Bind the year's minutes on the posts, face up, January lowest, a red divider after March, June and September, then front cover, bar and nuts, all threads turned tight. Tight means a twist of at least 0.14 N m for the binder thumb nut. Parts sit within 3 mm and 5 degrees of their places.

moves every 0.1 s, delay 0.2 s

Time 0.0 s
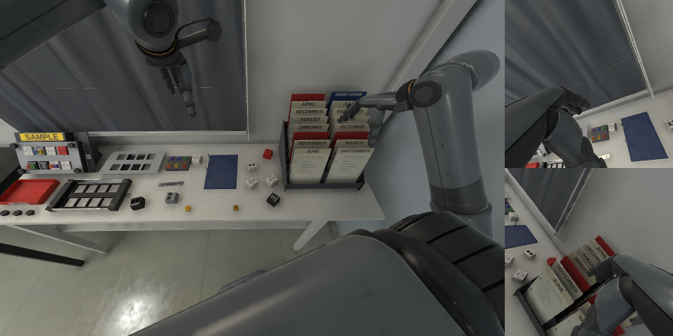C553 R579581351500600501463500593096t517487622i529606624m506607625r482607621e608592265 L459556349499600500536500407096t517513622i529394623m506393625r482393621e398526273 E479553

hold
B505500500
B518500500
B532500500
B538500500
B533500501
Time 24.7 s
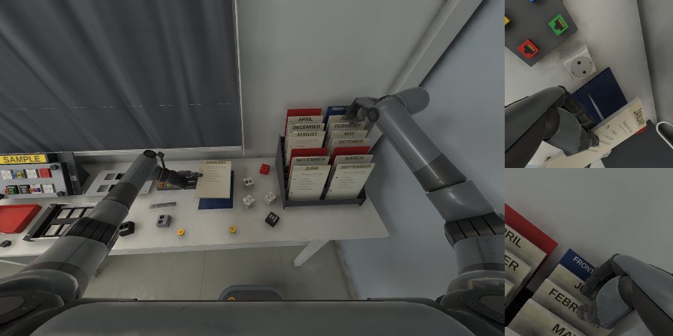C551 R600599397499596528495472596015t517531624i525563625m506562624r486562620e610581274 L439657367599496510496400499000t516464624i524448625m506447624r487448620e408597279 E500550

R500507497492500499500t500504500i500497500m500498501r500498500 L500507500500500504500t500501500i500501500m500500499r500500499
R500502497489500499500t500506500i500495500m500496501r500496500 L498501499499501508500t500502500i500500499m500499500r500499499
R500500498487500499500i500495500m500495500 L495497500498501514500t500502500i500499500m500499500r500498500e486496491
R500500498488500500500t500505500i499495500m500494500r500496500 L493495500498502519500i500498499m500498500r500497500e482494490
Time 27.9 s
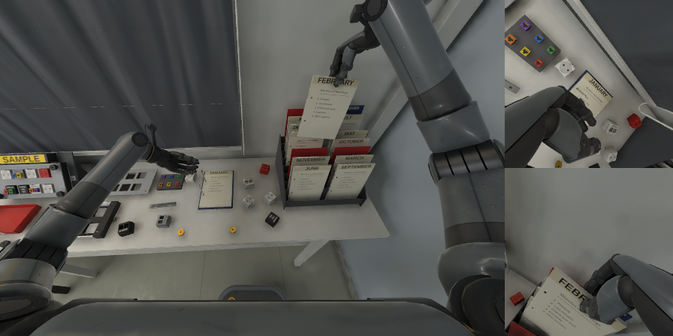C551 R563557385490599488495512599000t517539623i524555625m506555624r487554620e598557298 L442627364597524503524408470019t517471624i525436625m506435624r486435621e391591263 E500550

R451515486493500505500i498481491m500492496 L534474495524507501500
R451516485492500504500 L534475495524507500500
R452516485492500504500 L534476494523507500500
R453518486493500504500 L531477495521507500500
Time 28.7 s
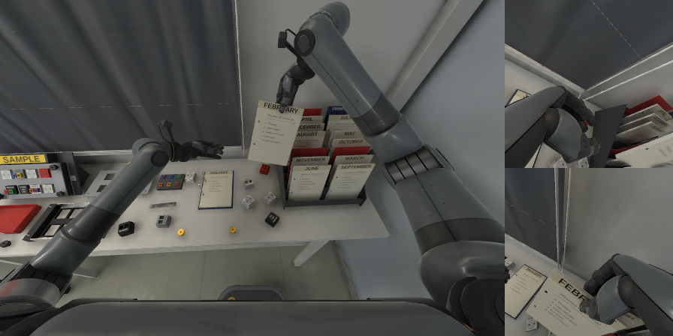C551 R521572372478592467493532594000t517539623i524555625m506555624r487554620e583566304 L471606360597526499512450414019t517471624i525436625m506435624r486435621e394598255 E500550

R477532493496500502500
R485524495497500501500
R491515497499500501500
R496507498
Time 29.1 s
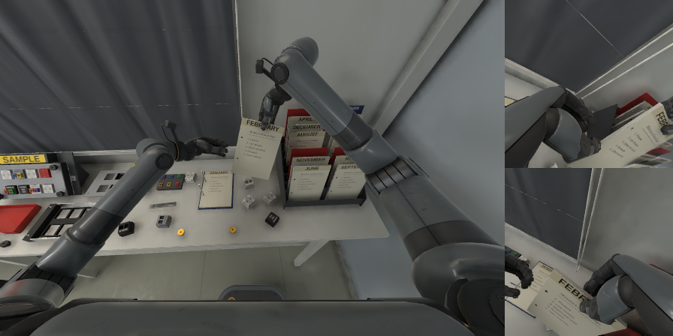C551 R508586368475588461491539592000t516539623i524555625m506555624r487554620e578574303 L474604359597526499511456411019t517471624i525436625m506435624r486435621e395599255 E500550

L500499499
hold
hold
hold
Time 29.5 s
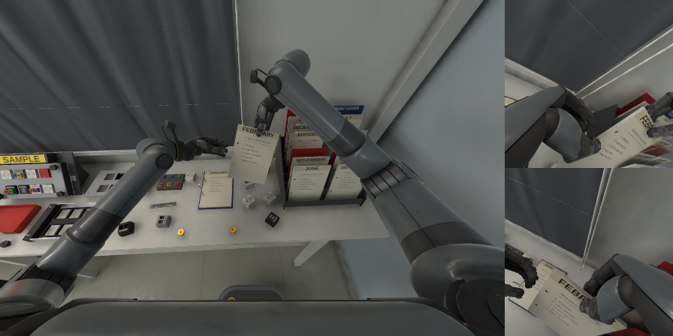C551 R505590367474588460491539592000t516539623i524555625m506555624r487554620e577576303 L474604359597526499511456411019t517471624i525436625m506435624r486435621e395599255 E500550

hold
L500501500
hold
hold
hold
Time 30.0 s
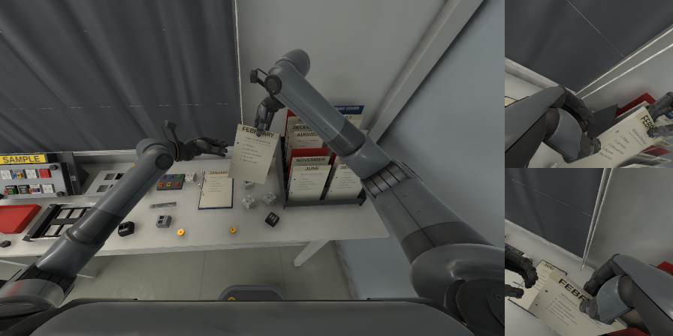C551 R505590367474588460491539592000t516539623i524555625m506555624r487554620e577576303 L474604359597526499511456411019t517471624i525436625m506435624r486435621e395599255 E500550

L505501501502501500500
L510503502503501500500
L516504502
L520505501502500500500t500496500i500503500m500502500r500503500
L519504500t500494500i500505500m500505500r500505500
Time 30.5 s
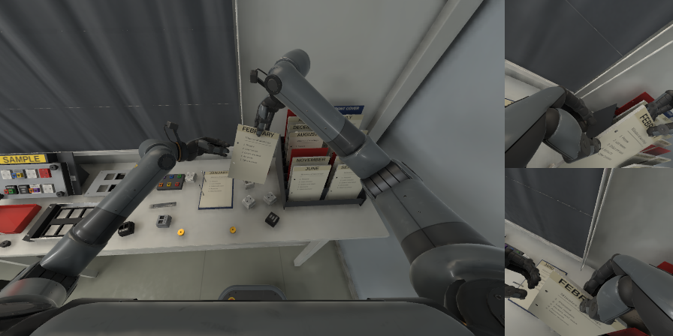C551 R505590367474588460491539592000t516539623i524555625m506555624r487554620e577576303 L476604360597526499510458410019t517471624i525436625m506435624r486435621e396600256 E500550

L515503498t500494500i500505500r500505500
L508502499t500494500i499505500m500505500r501506500
Lt500495500i499505500m500505500r500506500
Rt506532484m500493497 Lt500495500i499506500m500505500r501506500
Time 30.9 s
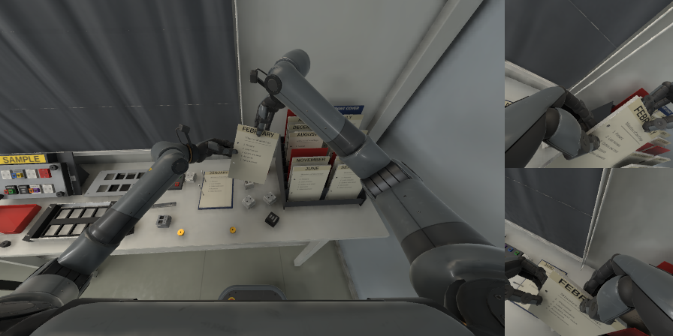C551 R505590367474588460491539592000t516539623i524555625m506555624r487554620e577576303 L484606360597526499510459409010t517466624i525440625m506439624r486440621e400603257 E500550

R500500500t504525489i499485493m500495498r500498499 Lt500499500i499506500m500505500r500501499
Rt501509497i500495498m500498499r500499500 Lt500499499i500501499m500505500
Rt500499500i500501500m500501500r500501500 Lt502484495i499507497m500503498r500503499
Rt500499500i500501500m500501500r500502500 Lt504471488i499513494m500505496r500503499
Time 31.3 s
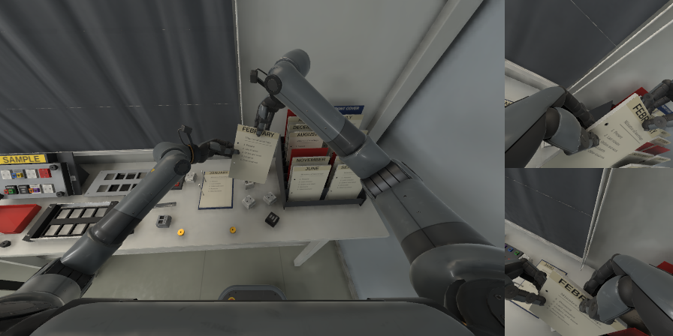C551 R505590367474588460491539592000t517538623i524555625m506555624r487554620e577576303 L484607360597526499510459409003t516464625i524445626m506444625r487445622e400603258 E500550

Rt500499500i500502500m500502500r500502500 Lt505463482i499518491m500508495r500504498
Rt500499500i500502500m500502500r500503500 Lt505465483i498519491m500509495r500506498
Rt500495500i500505500m500506500r500506500 Lt506467483r500505498
hold
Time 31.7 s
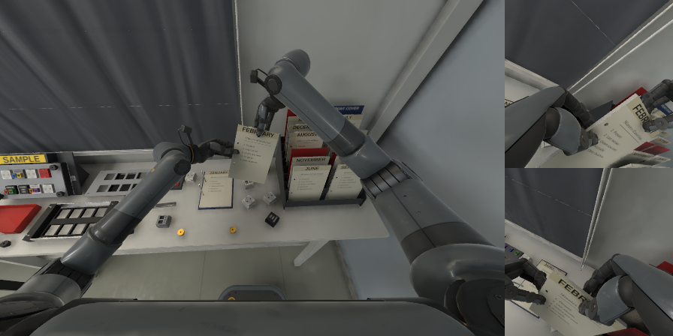C551 R505590367474588460491539592005t517536624i524558625m506557624r487556620e577576303 L484607360597526499510459409000t516462624i524446625m506445624r487444621e400603258 E500550

Rr500504501 L500499499r500505498
hold
hold
R501497501
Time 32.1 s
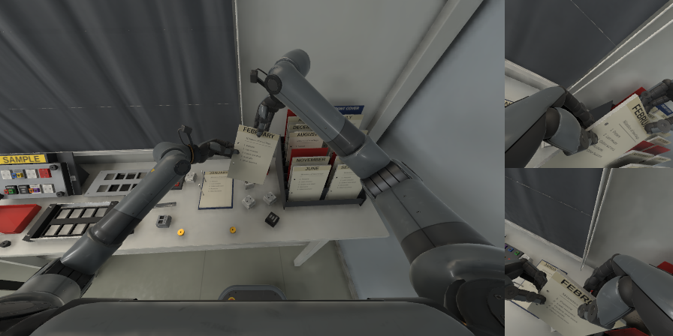C551 R505590367474588460491539592015t517532624i525563625m506562624r486562620e577576303 L484607360597526499510459409000t516461624i524445625m506445624r487445621e400603257 E500550

R502493503
R506487505
R512484507501500501500 L500500500
R522486506503499501500 L497501501498500499500
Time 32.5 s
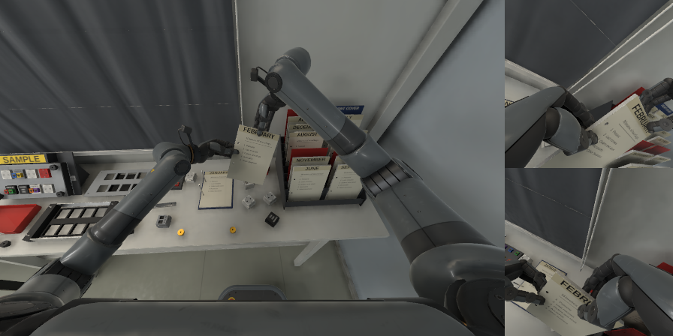C551 R506589368474588460491539592015t517531624i525563625m506563624r486562621e577575303 L484607360597526499510459409000t516461624i524445625m506445624r487445621e400603257 E500550

R532491503505498501500 L494504501495499498500
R542498499507497501500 L489508501492499497500
R548504497508496501500 L484511502489498496500
R550508495509497501500e537511472 L479514503486497495500
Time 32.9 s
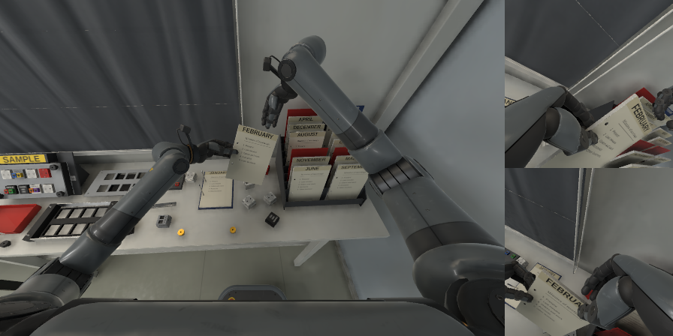C551 R515583371473589463489535593015t517531624i525563625m506563624r486562621e582573302 L483608360597525499510456411000t516461624i524445625m506445624r487446620e400603257 E500550

R550509494509498501500e537509469 L475517503483497495500
R550509494509499500500 L474518503482498495500
R550510495510499499500 L474517504483498495500
R551512495511500497500 L475518504483497494500
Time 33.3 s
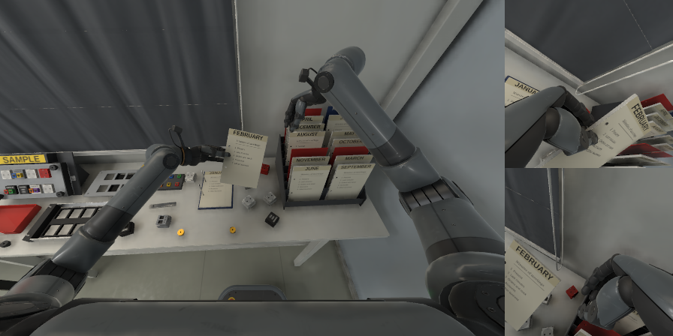C551 R535586369473593474484523596015t517531624i525563625m506563624r486562621e597578290 L474614361598518498510438422000t516461624i524445625m506445624r487446620e397601257 E500550

R552513494511501497500 L474518504482497494500
R550513493511502496500 L475518503482497495500
R549514494511503495500 L474517504482497495500
R548515494511504494500 L474518504483497495500
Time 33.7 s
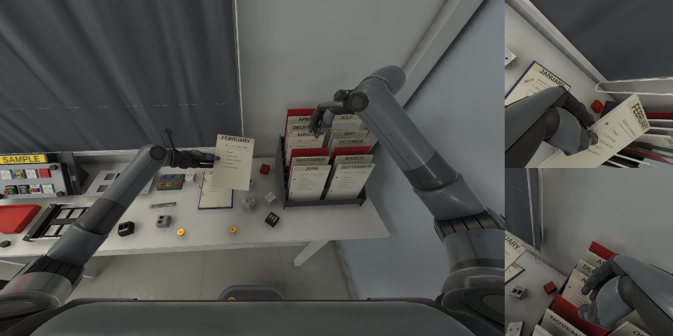C551 R558591368476596489485507599015t517531624i525563625m506563624r486562621e609582274 L463621363600509499506419441000t516461624i524445625m506445624r487446620e396599259 E500550

R547516494511504494500 L475518503483497495500
R547516494511504493500 L475517503483497495500
R547516494512505492500 L475518503483497494500
R542516495511505492500 L477519504484498495500
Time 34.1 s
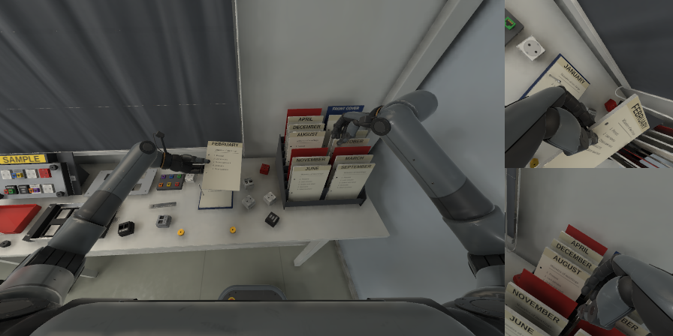C551 R579598366484598507490491599015t517531624i525563625m506563624r486562621e616584257 L452629365600501502502406465000t516461624i524445625m506445624r487446620e397598263 E500550

R535514496509504493500 L480520503486498496500
R525510497506503495500 L486522502489498497500
R515506498504502497500 L491524501493499498500
R507502499 L496523501
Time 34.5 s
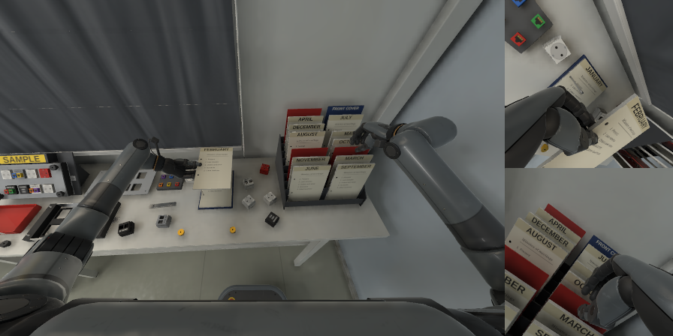C551 R598604364495597524494476597015t517531624i525563625m506563624r486562621e617587244 L442637366600495507496401488000t516461624i524445625m506445624r487446620e399596270 E500550

L499521500499500500500
L500517500
L500510500
L500505500
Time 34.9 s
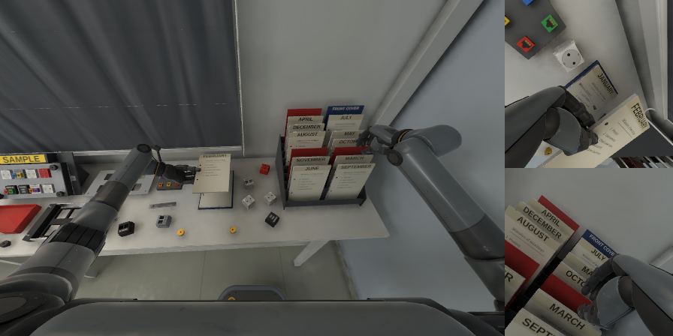C551 R602606364498596527495473596015t517531624i525563625m506563624r486562621e617588241 L439647366599493508494400494000t516461624i524445625m506445624r487446620e403596274 E500550

hold
hold
hold
L500500499
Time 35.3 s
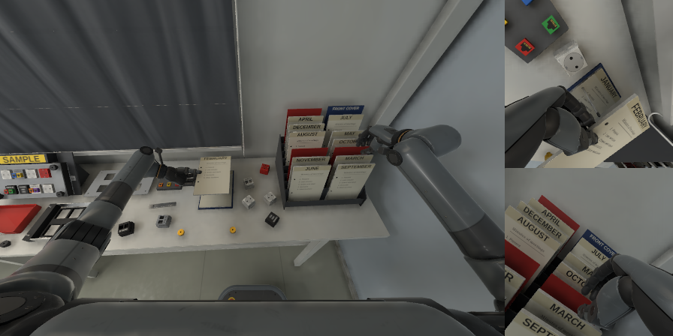C551 R602606364498596527495473596015t517531624i525563625m506563624r486562621e617588241 L439650367599494508494400494000t516461624i524445625m506445624r487446620e405596276 E500550

hold
hold
Lt507467484i498520490m500508496
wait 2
R500501500 L500500500
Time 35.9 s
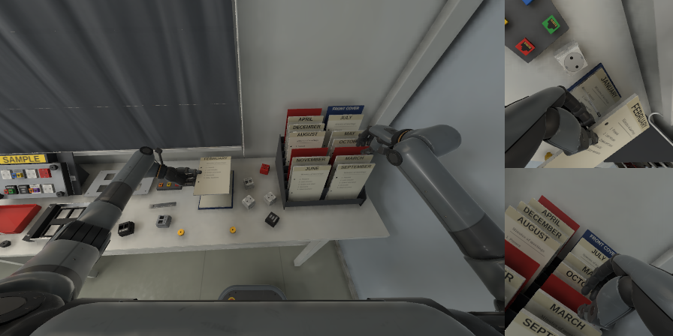C551 R602606364498596527495473596015t517531624i525563625m506563624r486562621e617588241 L439650366599494508494400494000t517461624i524445625m506445624r487446620e404597276 E500550

R500503500 L500502499500499500500
R499505501 L500503498499499501500
R499505501 L499504498499500502500
R500504501 L499504499
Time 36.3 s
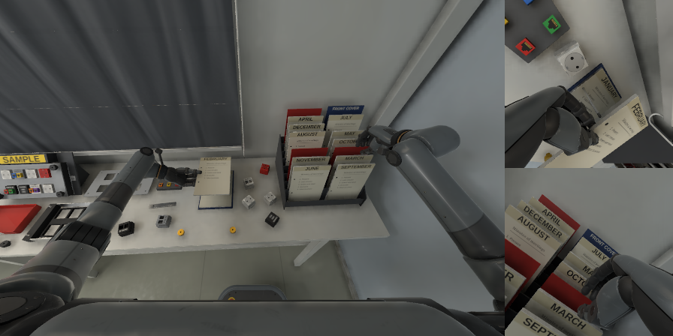C551 R602607364498596527495473596015t517531624i525563625m506563624r486562621e617589241 L439651366599494509495400495000t517462624i524446625m506446624r487447620e404597275 E500550

R501505501 L500505499
R500505501 L500506499500499500500
R500505500 L500505500
R500505500 L500505500
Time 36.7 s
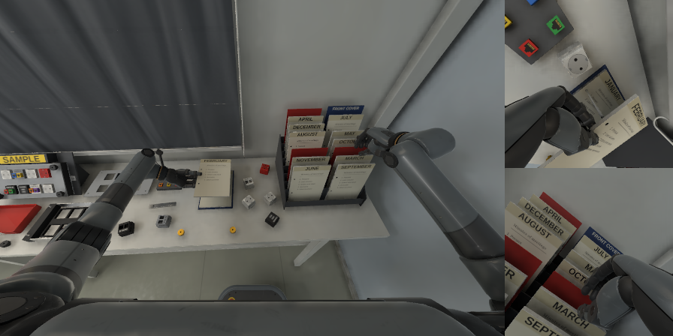C551 R602609365498596527495473596015t517531624i525563625m506563624r486562621e616589241 L439653366600496509497400495000t517462624i524446624m506446623r487447620e405597275 E500550

R500505501 L501504500t506466483m500507497
R500505501 L500503500
R500505501501500500500 L500501500
R500504500
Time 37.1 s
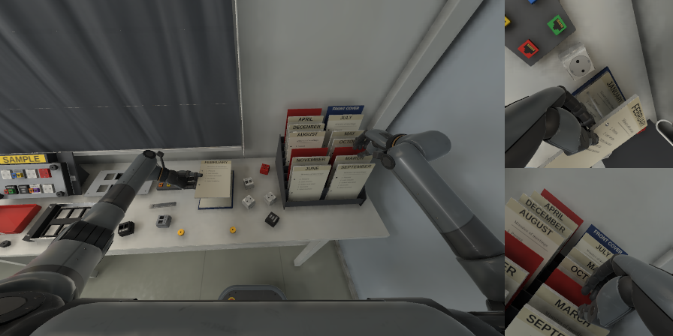C551 R602611365498596527495473596015t517531624i525563625m506563624r486562621e616590241 L439655366600496509497400495000t517462624i524446624m506446623r487447620e406597276 E500550

hold
R500500500
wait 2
R500505499 L500505500500500502500
R501510498 L500512500500500504500
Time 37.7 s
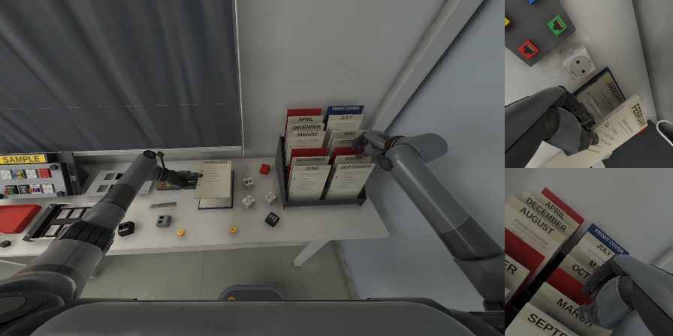C551 R601612365498596528495472596015t517531624i525563625m506563624r486562621e615591241 L439655366600496509497400495000t517462624i524446624m506446624r487447620e406597276 E500550

R501514498 L500517500500500505500
R500515498499500500500 L501519500500500506500t504474489i499515494m500505498
R500512497496500499500 L501514500499500505500t501491497i500505498m500502499r500501500
R500507497492500499500t500504500i500496500m500497500r500497500 L501507500499500505500t500501500i500499500m500499500r500499500
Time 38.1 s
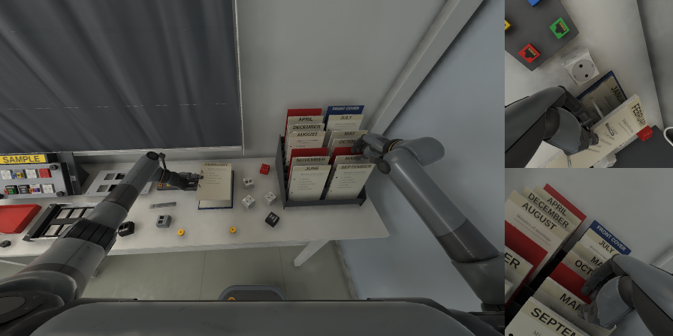C551 R602616365499596528495472596015t517531624i525563625m506563624r486562621e614592240 L439660366600502509502400495000t517462624i524446624m506446624r487447620e407598277 E500550

R500502498489500500500t500506500i499494500m500495500r500494500 L501503500498501510500t500501500i500499500r500498500
R500501499487500500500t500506500i499494500m500495500 L500503500497502517500t500500499i500498500m500497500r500497500
R500500499488500499500t500505500i499493500m500495500r501494500 L500504500495502521500t501500499i500497500m500497500r500497500e488493497
R500500499490500499500t500500499i499493500m500495500r500499499 L501504500495502523500t501502499i501494500m500494500r499494500e490492500
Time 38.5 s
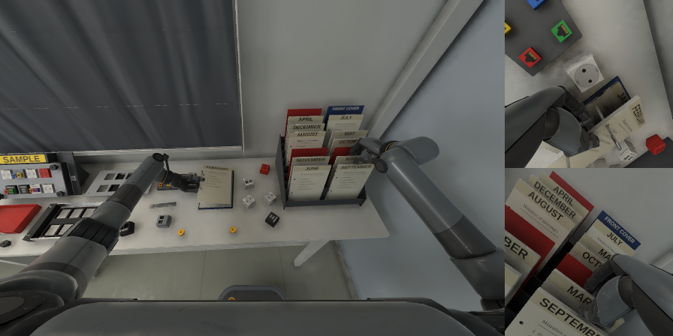C551 R602620364499598517495483598009t517535624i525560625m506560625r486560621e615591243 L439664366599512508513401497004t516466625i524445625m506445624r487446620e407598277 E500550

R500500500i500498499m500495500r500500499 L500505499496501525500i501494500r499494501
Rt502514495i499492496m500498498r500497499 L498506499497500525500t501497498m500496501
Rt504528490i499487494m500496497r500497499 L495504499498500521500t501492498
R500499501500500500500t505536483i498481491m500493495r500496498 L494503498499500516500t502488497r500499500
